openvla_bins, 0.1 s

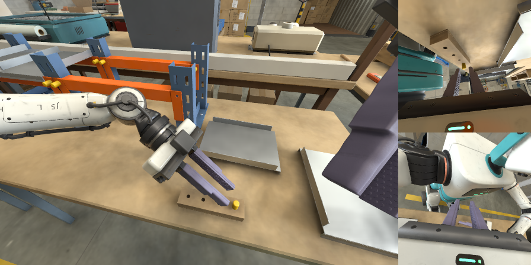R 131 40 115, -50 86 12, -86 -49 -11, 32. L 54 128 316, 72 68 13, 46 -61 65, 26. Base. Head -7 43. Camera 371, 0 -73 -68

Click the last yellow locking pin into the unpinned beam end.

128 128 128 128 128 128 63 131 131 128 128 128 128 52 128 128 128 128 128
